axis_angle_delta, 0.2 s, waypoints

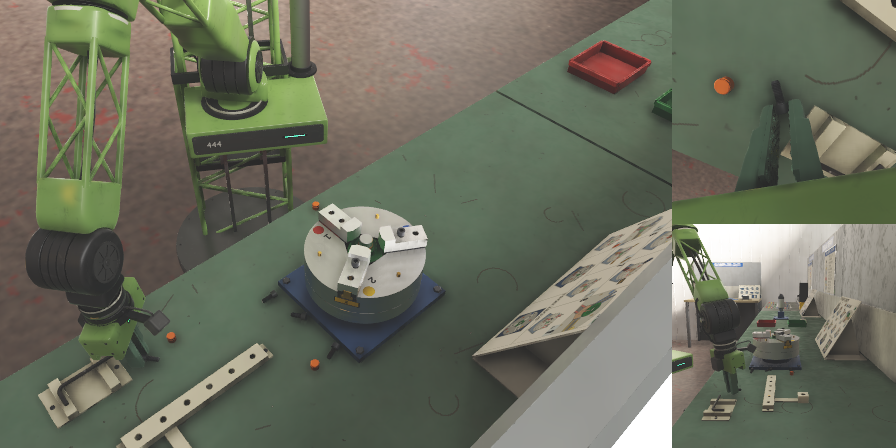R 850 -208 12, 4 13 -99, 96 -27 0, 12. Base. Camera 1393 -28 838, -68 16 -72, 20 98 2

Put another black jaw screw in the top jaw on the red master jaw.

position: 0.0 0.0 1.5; gripper: 0.0
base: 0.0 0.0 0.0
